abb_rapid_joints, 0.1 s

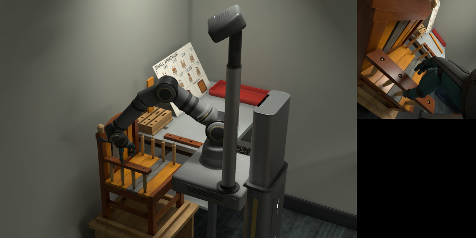R joints -24 45 -3 94 -37 62 136, 478 54 400, 0 0 -100, -2 -100 0, 55, tips 13 5 104, 18 73 105, 3 73 105. Torso joints 571. Base. Camera -774 1883 1782, 42 -77 -47, -88 -48 0
MoveAbsJ [-23.9,45.2,-3.0,94.4,-36.7,61.6,136.5], vmax, fine, tool0;
g_MoveTo 55.4;
Set_thumb [12.6,5.2,104.4];
Set_index [18.0,73.0,105.0];
Set_middle [3.4,73.4,105.5];
Set_torso [570.7];
Set_base [0.0,0.0,0.0];

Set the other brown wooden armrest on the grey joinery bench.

MoveAbsJ [-23.7,48.5,-3.1,92.8,-36.4,60.5,137.1], vmax, fine, tool0;
g_MoveTo 54.8;
Set_thumb [12.8,5.8,104.4];
Set_index [18.1,72.7,105.0];
Set_middle [3.4,73.6,105.5];
Set_base [0.0,-0.1,0.0];
